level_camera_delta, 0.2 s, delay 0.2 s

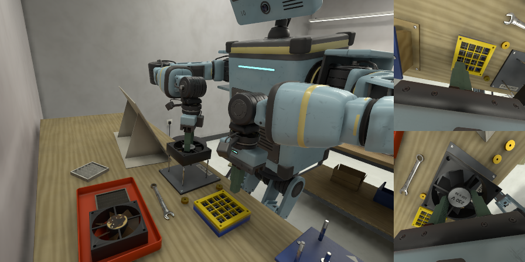R -6 296 667, 0 100 1, 17 -1 99, 49. L 123 301 430, 0 100 0, -59 0 81, 0. Base. Camera 432, 3 34 94, 100 -8 0

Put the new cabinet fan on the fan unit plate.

R502506498499500501490 L500500500500500500501 B500500500
